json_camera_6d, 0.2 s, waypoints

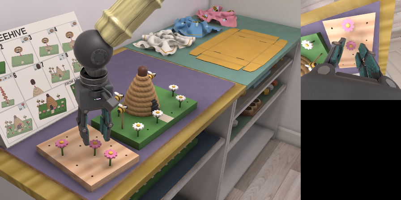R -141 82 959, -7 84 54, -91 16 -37, 40. Camera 1414, 5 -87 -49
{"arm": {"position": [-0.141, 0.082, 0.959], "rotation": [0.398, 0.516, -0.758, -0.915, 0.162, -0.370], "gripper": 0.040}}

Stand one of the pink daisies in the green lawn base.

{"arm": {"position": [-0.142, 0.093, 0.965], "rotation": [0.398, 0.523, -0.754, -0.915, 0.166, -0.368], "gripper": 0.040}}
